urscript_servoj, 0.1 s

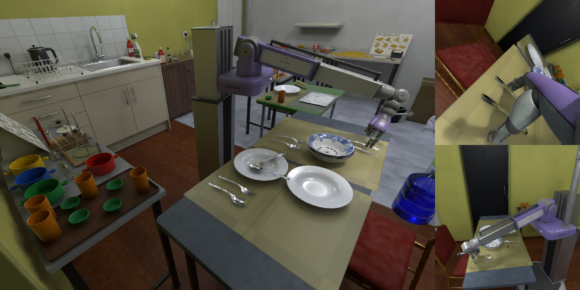R joints -8 75 275 -29 -98 106, 725 4 34, -22 9 -97, -19 -98 -5, 93, tips 16 -10 122, 23 103 119, 6 104 123, -8 31 78, -18 32 70. Torso joints 693. Base. Camera 482 -1178 609, -41 74 -53, 88 47 -3
servoj([-0.1327, 1.3109, 0.275, -0.5015, -1.7036, 1.8429])
rq_move(0)
set_thumb([0.016, -0.010, 0.122])
set_index([0.023, 0.103, 0.119])
set_middle([0.006, 0.104, 0.123])
set_ring([-0.008, 0.031, 0.078])
set_little([-0.018, 0.032, 0.070])
set_torso([0.693])
set_base([0.000, 0.000, 0.0000])

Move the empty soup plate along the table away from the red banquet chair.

servoj([-0.1244, 1.3149, 0.271, -0.4987, -1.7019, 1.8382])
rq_move(7)
set_thumb([0.015, -0.004, 0.122])
set_index([0.024, 0.098, 0.121])
set_middle([0.006, 0.098, 0.123])
set_ring([-0.009, 0.031, 0.078])
set_little([-0.018, 0.032, 0.071])
